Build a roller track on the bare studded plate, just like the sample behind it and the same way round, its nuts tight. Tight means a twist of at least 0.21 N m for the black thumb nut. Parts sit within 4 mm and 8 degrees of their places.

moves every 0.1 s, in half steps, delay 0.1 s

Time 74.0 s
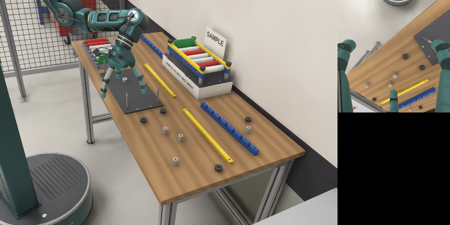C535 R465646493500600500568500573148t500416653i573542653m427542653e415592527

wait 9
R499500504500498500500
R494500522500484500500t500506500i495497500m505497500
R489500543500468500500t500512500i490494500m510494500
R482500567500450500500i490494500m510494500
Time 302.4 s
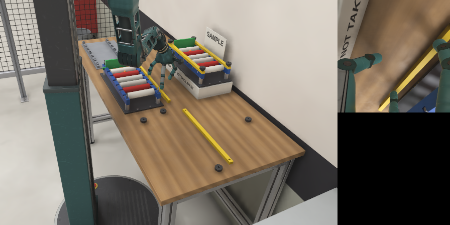C535 R504686587499600500410499456121t500466652i574543652m425543652e472624516

R509506502
R507506503
R505504503
R505500503i503501500m501500501
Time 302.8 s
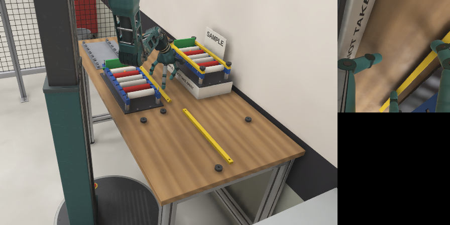C535 R506686587499600500410499456117t500466652i570541653m427542652e473623517

R507494503m499501500
R507490503
R502486502
R500484500
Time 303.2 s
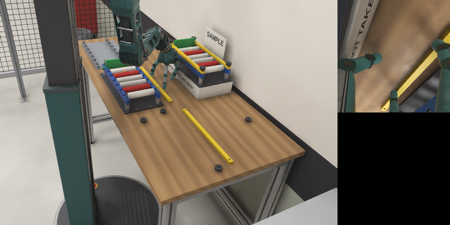C535 R507685588500600500410500456118t500466652i573542652m427542653e473623517

R500490498
R500496500
hold
hold
Rt500513500i497498501m504498501
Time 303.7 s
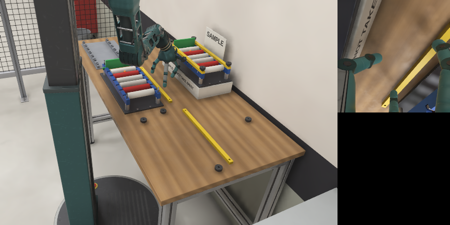C535 R507683588500600500410500456118t500466652i573542652m427542653e473623517

Ri485491505m515491505
Ri485491505m515491505
Ri485491504m515491504
Ri487492502m513492502
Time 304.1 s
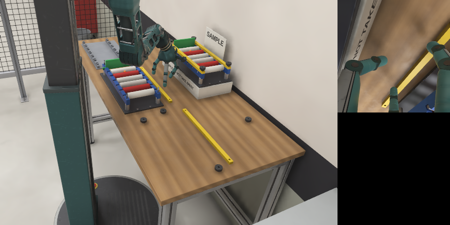C535 R507683588500600500410500456094t500478652i563536656m438536656e473623517

Ri490494501m510494501
Rt500499500i491495500m508495500
Ri493496499m506496499
Ri494497499m505497499
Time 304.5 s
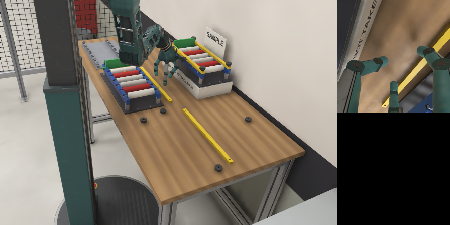C535 R507683588500600500410500456074t500479652i550529658m451528658e473623517

Ri494497499m505497499
Ri494497498m505497498
Ri495497498m505497498
R496500499i495497498m505497498
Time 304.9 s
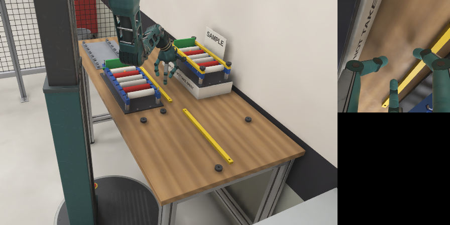C535 R507683588500600500410500456064t500478652i542525657m457525657e473623517

R475500487500498500500i495497498m505497498
R450500476i495497498m505497498
R438504468m505497498
R440506470
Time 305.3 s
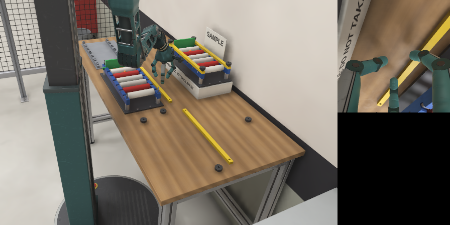C535 R502683586500600500410500455054t500478652i536521654m463521654e471624513

R463506481i499499499
hold
R500502500
hold
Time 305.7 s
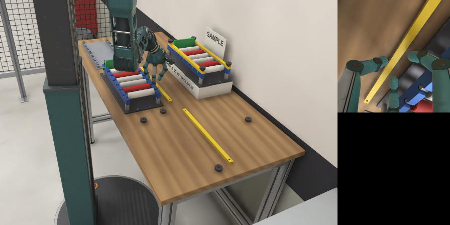C535 R494684581500600500410501455050t500478652i534520653m467519653e468625508

hold
R500504500
R498512502
R498520502
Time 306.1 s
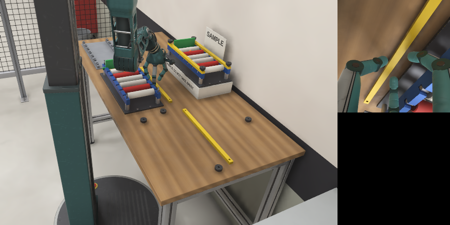C535 R494685582500600500410500455050t500478652i534519652m467519653e468625508

R500524502
R500518500
hold
Rm499500500
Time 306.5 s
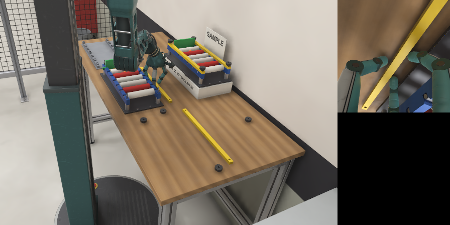C535 R494689582500600500410500455050t500478652i534519652m467519652e468625509

hold
Rt500508500i491495500m508495500
Rt500509501i492495501
Rt500510501i493496501
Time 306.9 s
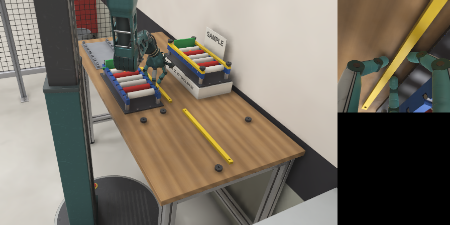C535 R494689582500600500410500455044t500482652i531518652m469518653e468625509

Rt500506500i501500501m501499501
R500504500t500509498i498499500m504498500
Rt500512497m505497500
Rt500514495m506496499
hold
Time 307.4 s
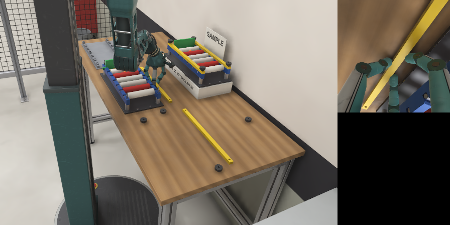C535 R494688582500600500410501455034t500488654i528516654m473516654e468625509

Rt500503496
Rt500503495
Rt500502495
R500504498498500500500t500507494m505497499
Rt500510495
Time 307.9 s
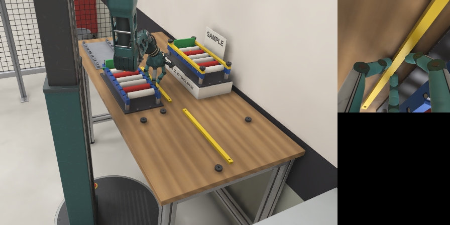C535 R494688582500600500411500455035t500486652i528516653m474515653e468625509

R500500498t500513496m504498499
R498478498
R496448499t500503502
R484420493t500504501
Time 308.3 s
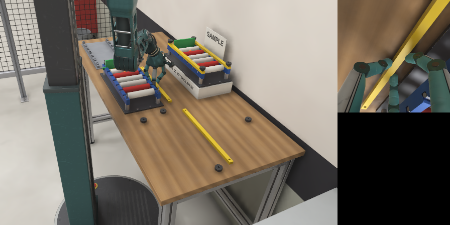C535 R494687582500600500410500455034t500488652i528516654m473515654e468625509

R470406484t500506500
R456404475t500510497
R451414472t500512494
R456454477t500513491
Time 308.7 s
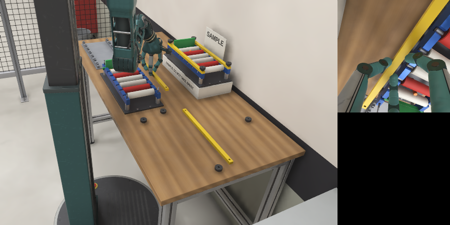C535 R488668579500600500411500455034t500487655i528516654m474515654e467626507

R468494482
R483508489
Rt500502499
Rt500503499
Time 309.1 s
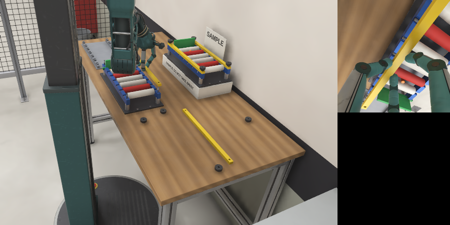C535 R481663575500600500411500455034t500488653i528516654m473515654e466626504

Rt500505499
Rt500509497
R500506502497500507500t500512496
R500512502496498511500t500514494m503498499
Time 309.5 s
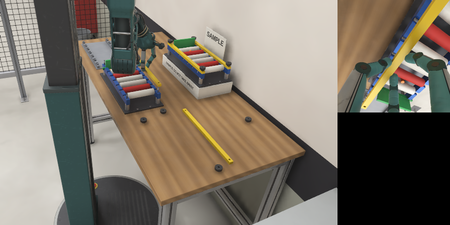C535 R481663575500600500411500455034t500487654i528516654m474515654e466626504

R500510502495498507500
R500506502
R500504500
Rt500503497
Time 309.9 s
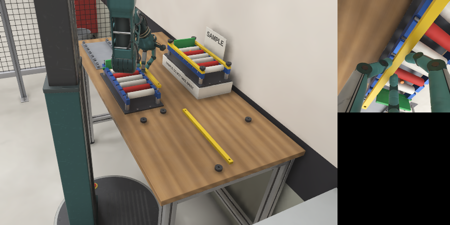C535 R481665575495600497411494455034t500488654i528516654m473515654e467626506

Rt500504495
Rt500505494
R500498500502500500500t500509493
R500498500503500495500t500512494
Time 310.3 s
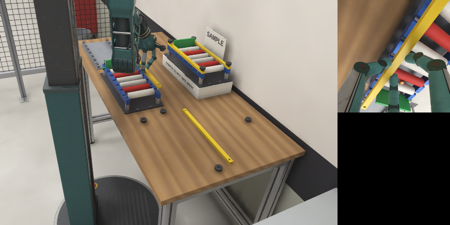C535 R481666575495600497411494455034t500487652i528516654m474515654e467626506

R498500500504500491500t500514496m503498499
R498500500505500493500
R498502500
R500504500t500503500
